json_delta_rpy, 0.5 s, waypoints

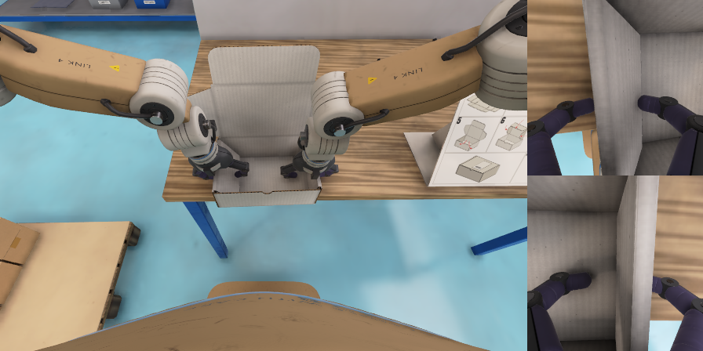R 430 -114 4, 26 -3 -96, 1 -100 4, 49, tips 0 -33 130, 0 33 132. L 415 98 22, 21 -15 -97, 2 -99 16, 44, tips 0 32 134, 0 -28 133. Base. Head 0 57. Camera 92 1 537, 54 0 -84, 0 -100 0

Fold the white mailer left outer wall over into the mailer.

{"right": {"position": {"x": -1.4, "y": -2.7, "z": -6.2}, "rotation": {"roll": -0.9, "pitch": 0.2, "yaw": 0.1}, "grip": 0.41, "thumb": {"thumb_x": 0.0, "thumb_y": -2.1, "thumb_z": 4.0}, "index": {"index_x": 0.0, "index_y": 0.5, "index_z": 0.2}}, "left": {"position": {"x": 0.2, "y": 7.1, "z": -12.3}, "rotation": {"roll": 4.9, "pitch": 0.2, "yaw": 1.2}, "grip": 0.22, "thumb": {"thumb_x": 0.0, "thumb_y": -9.6, "thumb_z": -4.8}, "index": {"index_x": 0.0, "index_y": 9.2, "index_z": -4.6}}, "base": {"forward": -0.1, "left": 0.0, "turn_left": 0.0}}
